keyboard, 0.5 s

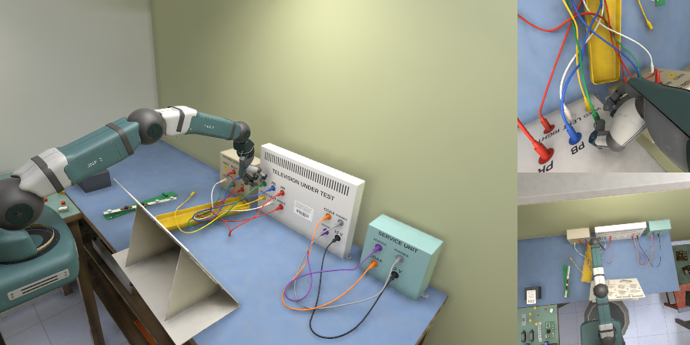R 40 587 1132, 76 66 -2, -57 67 47, 13, tips 18 27 106, 18 66 108, 6 43 74. Base. Camera 720, 2 43 90, 100 -5 0

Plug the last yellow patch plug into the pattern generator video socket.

> a13 r11 s1 q1
